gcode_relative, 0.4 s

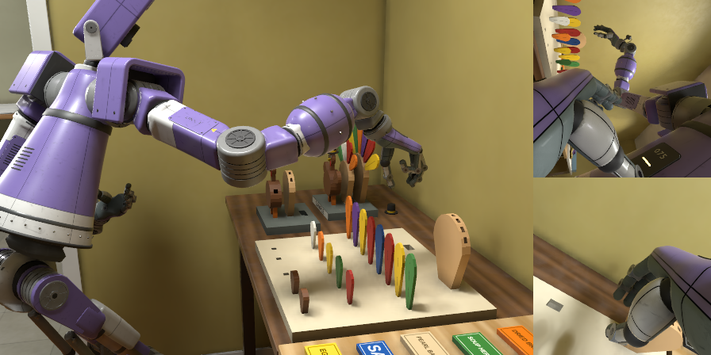R 435 -651 232, 8 0 -100, 76 -65 6, 31, tips 15 24 124, 24 70 126, 6 70 125, -10 40 66. L 104 34 178, -57 -44 70, -57 82 4, 96, tips 15 12 123, 21 -106 124, 4 -106 125, -13 -107 122. Base. Camera -690 -1204 583, 73 63 -27, 64 -76 -3

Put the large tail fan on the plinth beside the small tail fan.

T1 G91 G1 X-16.0 Y-81.6 Z-0.2 A-1.0 B1.5 C0.2 S31.5
